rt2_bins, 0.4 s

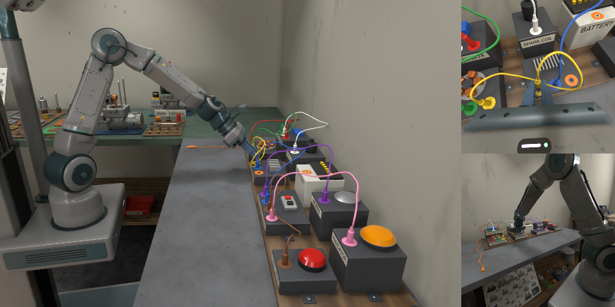R 642 51 80, 67 -25 -70, -35 -94 1, 10. Camera 366 -942 495, 17 91 -37, 98 -19 0

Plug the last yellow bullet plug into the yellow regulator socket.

0 125 129 128 128 128 128 255
